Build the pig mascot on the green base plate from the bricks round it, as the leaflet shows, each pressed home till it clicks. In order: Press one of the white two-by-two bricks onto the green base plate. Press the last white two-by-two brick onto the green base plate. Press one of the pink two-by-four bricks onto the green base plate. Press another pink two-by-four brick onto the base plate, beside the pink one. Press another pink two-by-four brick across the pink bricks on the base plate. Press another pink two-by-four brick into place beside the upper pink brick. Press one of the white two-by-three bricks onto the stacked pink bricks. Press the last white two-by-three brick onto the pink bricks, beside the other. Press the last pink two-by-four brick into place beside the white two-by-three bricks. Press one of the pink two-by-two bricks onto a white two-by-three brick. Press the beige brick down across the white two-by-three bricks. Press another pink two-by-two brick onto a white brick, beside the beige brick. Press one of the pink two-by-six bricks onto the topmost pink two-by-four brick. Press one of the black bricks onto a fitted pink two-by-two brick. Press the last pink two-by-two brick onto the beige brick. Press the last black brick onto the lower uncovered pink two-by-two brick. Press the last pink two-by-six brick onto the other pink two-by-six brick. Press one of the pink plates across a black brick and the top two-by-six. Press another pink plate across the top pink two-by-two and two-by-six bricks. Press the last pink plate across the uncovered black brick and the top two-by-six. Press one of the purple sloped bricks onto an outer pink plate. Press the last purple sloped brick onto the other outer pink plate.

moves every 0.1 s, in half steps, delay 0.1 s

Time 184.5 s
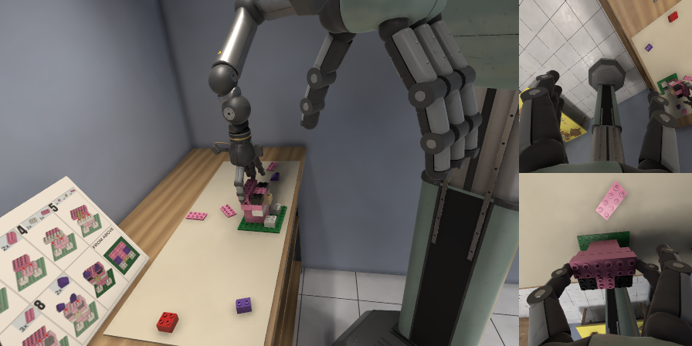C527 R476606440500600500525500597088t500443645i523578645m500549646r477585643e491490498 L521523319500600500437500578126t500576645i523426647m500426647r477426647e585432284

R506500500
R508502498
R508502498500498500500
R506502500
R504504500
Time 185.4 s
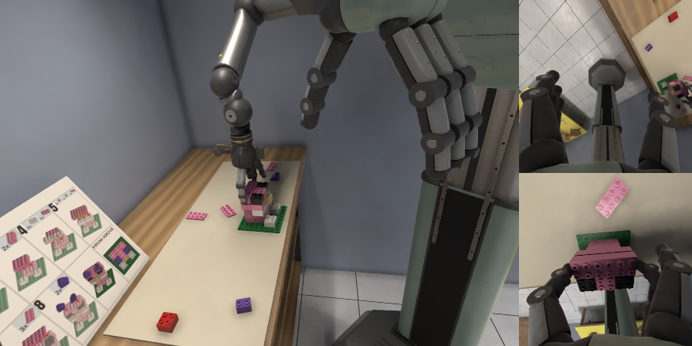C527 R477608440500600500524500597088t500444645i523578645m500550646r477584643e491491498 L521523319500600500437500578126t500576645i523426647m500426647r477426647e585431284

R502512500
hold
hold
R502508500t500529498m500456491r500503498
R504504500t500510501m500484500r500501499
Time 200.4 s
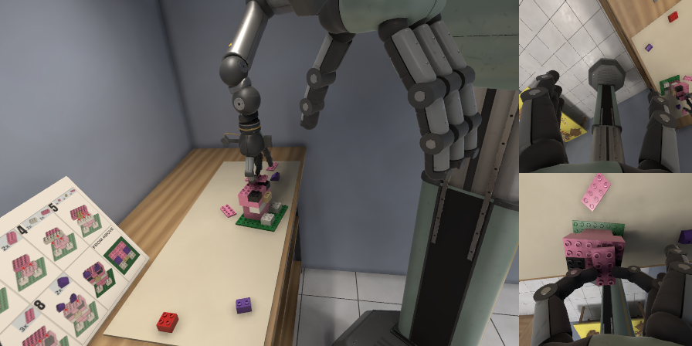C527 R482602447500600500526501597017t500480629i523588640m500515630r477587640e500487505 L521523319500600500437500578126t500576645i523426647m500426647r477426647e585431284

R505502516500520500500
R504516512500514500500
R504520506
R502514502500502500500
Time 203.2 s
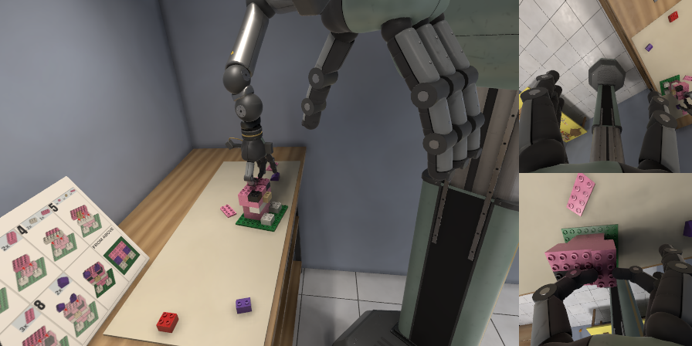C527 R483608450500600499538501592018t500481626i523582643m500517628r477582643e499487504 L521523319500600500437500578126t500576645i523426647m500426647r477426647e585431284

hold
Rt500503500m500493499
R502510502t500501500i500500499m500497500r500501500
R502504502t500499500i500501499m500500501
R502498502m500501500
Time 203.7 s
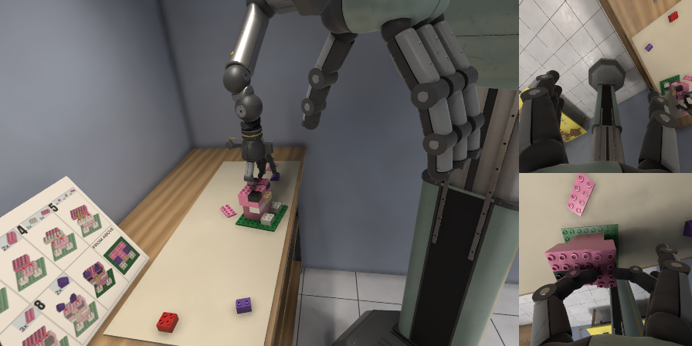C527 R483608450500600500538501592018t500481626i523579645m500517628r477579645e499487504 L521523319500600500437500578126t500576645i523426647m500426647r477426647e585432284

R502494502t500499500
R502492500t500499500m500502500
R504490500t500499500
Ri500506497m500502501r500505497
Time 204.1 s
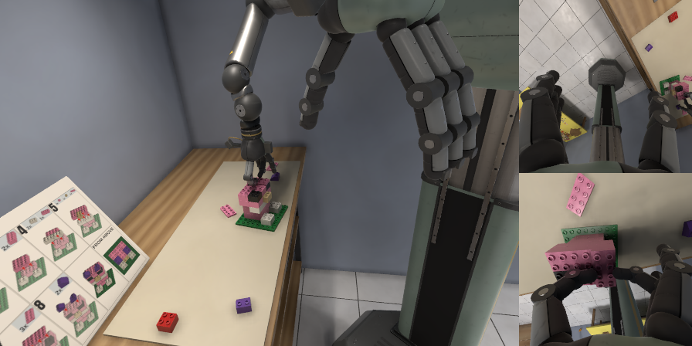C527 R483608450500600500538500593020t500479626i523580644m500518628r477580645e500487505 L520523319500600500437500578126t500576645i523426647m500426647r477426647e585432284

Rt500498502i500514492m500502502r500512493
Ri500516490m500502502r500517489
Ri500515490m500502502
Ri500510492r500512491
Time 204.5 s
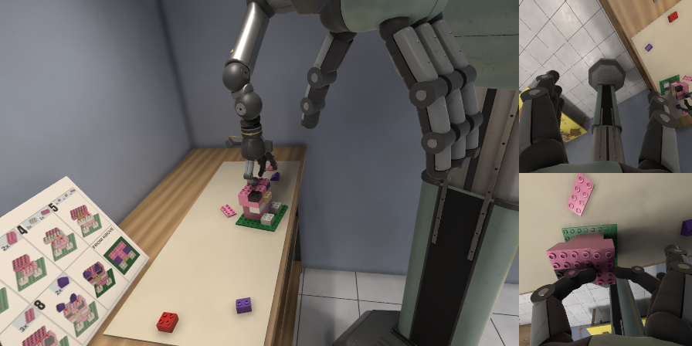C527 R483607450500600500538500593024t500478627i523591638m500520629r477590639e500487505 L521523319500600500437500578126t500576645i523426647m500426647r477426647e585431284

R504496500t500499501i500507494
R504492500r500505496
R502480500i500503498m500501500
R500470498500502500500
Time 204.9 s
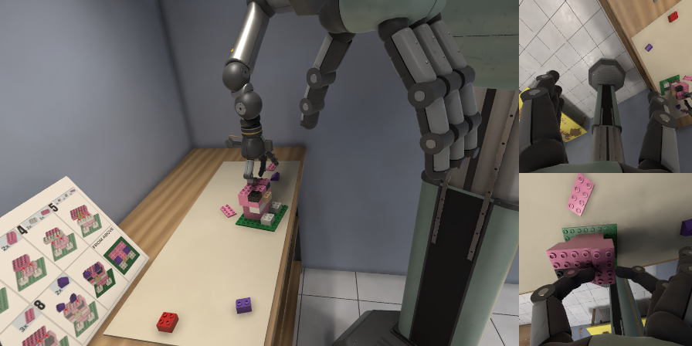C527 R483606450500600500538500593026t500477629i523601630m500521630r477601631e500486505 L521523319500600500437500578126t500576645i523426647m500426647r477426647e585431284

R494468500500506500500r500501499
R480472503500510500500
R456486505500518500500
R436504506500528500500
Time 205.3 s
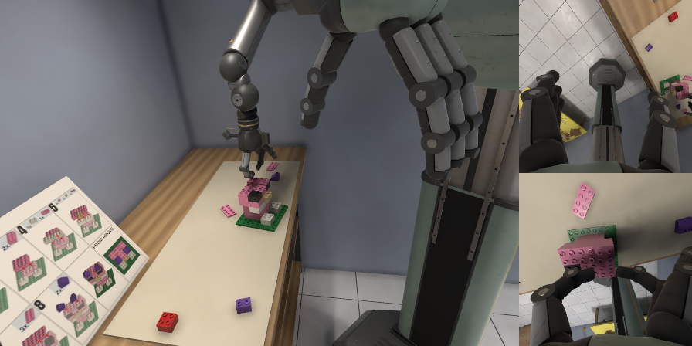C527 R481600450500600499542501591027t500476629i523603629m500521630r477602630e503485507 L521523319500600500437500578126t500576645i523426647m500426647r477426647e585431284

R422520506502532500500
R418534511502534500500
R424552510500534502500
R434566508500528502500
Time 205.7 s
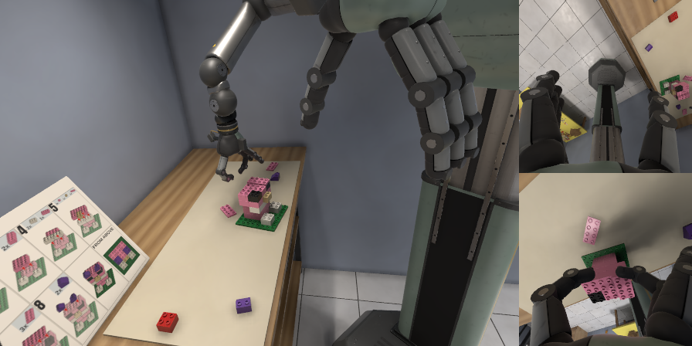C527 R464604452501600500562499579027t500476629i523603629m500522630r477602629e496488502 L521523319500600500437500578126t500576645i523426647m500426647r477426647e585431284

R456568505500518502500
R478558503500510502500
R494544502
R500526500500502502500
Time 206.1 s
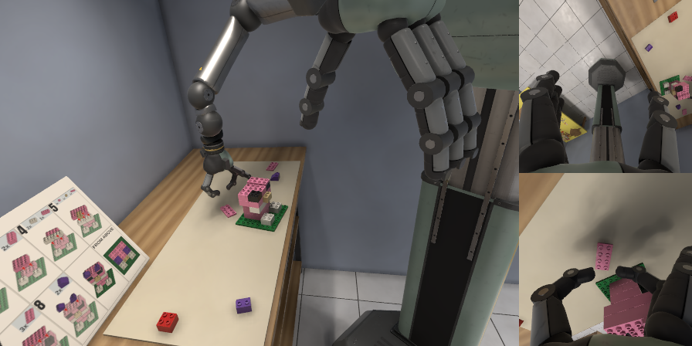C527 R453619454501600500573500568027t500476629i523603629m500522630r477602629e487494494 L520523319500600500437500578126t500576645i523426647m500426647r477426647e585431284

R502510500
R504502500
hold
hold
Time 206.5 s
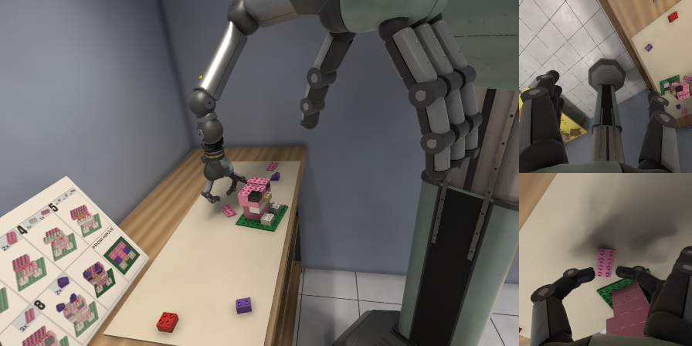C527 R453623454500600500574500568027t500476629i523603629m500522630r477602629e486495492 L521523319500600500437500578126t500576645i523426647m500426647r477426647e585431284

hold
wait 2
R502508500
R502520500e485504484
R502528500
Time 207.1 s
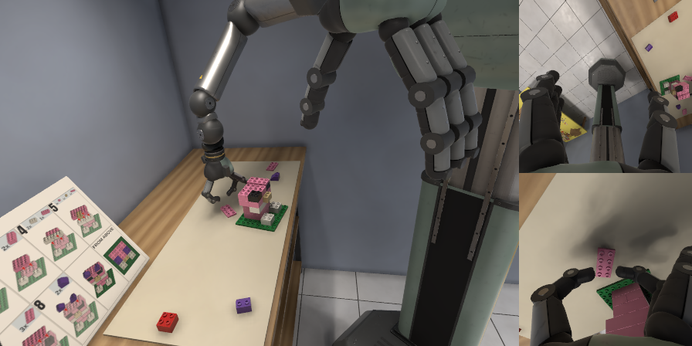C527 R453624454500600500574500568027t500476629i523603629m500522630r477602629e486496492 L521523319500600500437500578126t500576645i523426647m500426647r477426647e585431284

R500528500
R506528502
R502520500
R502512500
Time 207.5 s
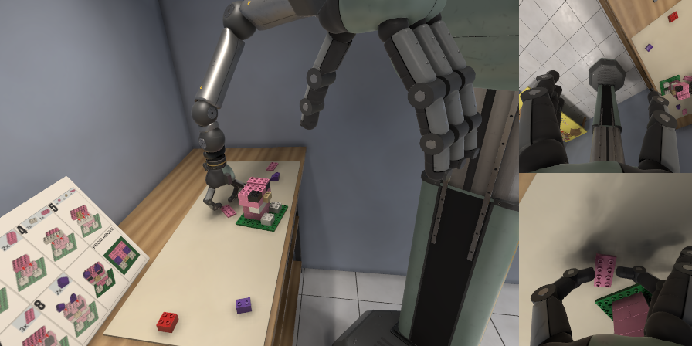C527 R453631454500600500574500568027t500476629i523603629m500522630r477602629e483498488 L521523319500600500437500578126t500576645i523426647m500426647r477426647e585432284

R502506500
hold
hold
hold
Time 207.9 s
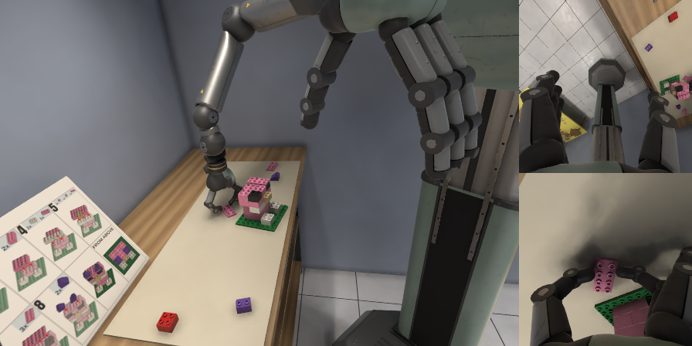C527 R453633454500600500574500568027t500476629i523603629m500522630r477602629e482499487 L521523319500600500437500578126t500576645i523426647m500426647r477426647e585432284

Rt500504500m500497500
Rt500505500m500495500
Rt500505500
Rt500504500m500495500
Rm500495500
Rt500498500m500499500
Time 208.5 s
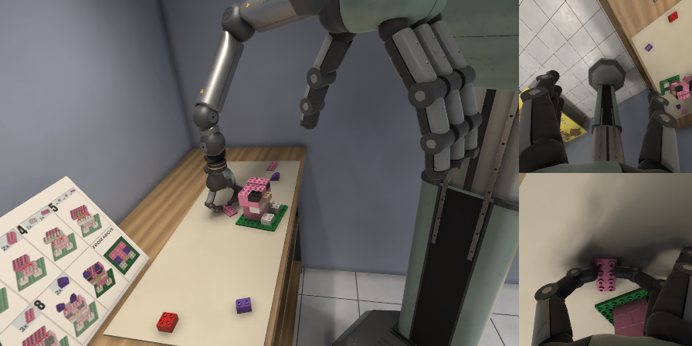C527 R453633454500600500574500568019t500481629i523603629m500517631r477602629e482499487 L521523319500600500437500578126t500576645i523426647m500426647r477426647e585432284

Rt500500499i500499501m500496498r500498502
Rt500502497i500496504m500493496r500494505
Rt500504497i500492506m500493496
Rt500504498i500492506m500494497r500494505
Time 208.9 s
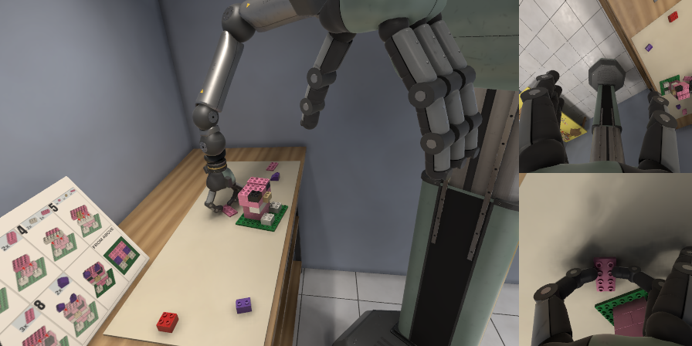C527 R453633454500600500574500568017t500480629i523602630m500515630r477601631e482499487 L521523319500600500437500578126t500576645i523426647m500426647r477426647e585432284

Ri500494505m500494498r500494505
Ri500493504r500494505
Ri500493504r500493505
Ri500493504
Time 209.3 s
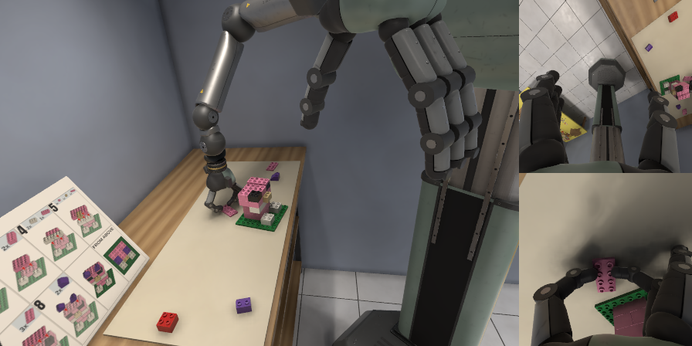C527 R453633454500600500574500568017t500480629i523593637m500515630r477594637e482499487 L521523319500600500437500578126t500576645i523426647m500426647r477426647e585432284

Ri500493504m500494497
Ri500493504r500497501
Ri500493504r500497502
Ri500493504r500496502
Rt500505498i500493504m500493497r500494503
R502492500t500506498i500494503m500492496r500496502
